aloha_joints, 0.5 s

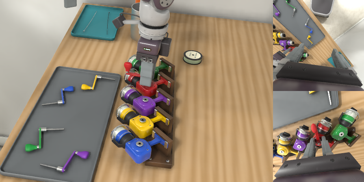R joints -2 77 12 39 0 51 48, 608 -174 959, -1 0 -100, 72 69 0, 24. L joints -24 38 6 95 0 41 24, 463 13 1131, 0 0 -100, 0 100 0, 94. Torso joints 902. Camera 134 -801 1483, 47 66 -59, 84 -53 8
[-0.412, 0.672, 0.101, 1.661, -0.002, 0.708, 0.413, 1.00, -0.028, 1.349, 0.212, 0.687, -0.001, 0.896, 0.835, 0.25, 0.902]

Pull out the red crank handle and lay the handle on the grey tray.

[-0.412, 0.672, 0.101, 1.660, -0.002, 0.709, 0.413, 1.00, -0.029, 1.347, 0.213, 0.689, -0.001, 0.894, 0.836, 0.00, 0.902]
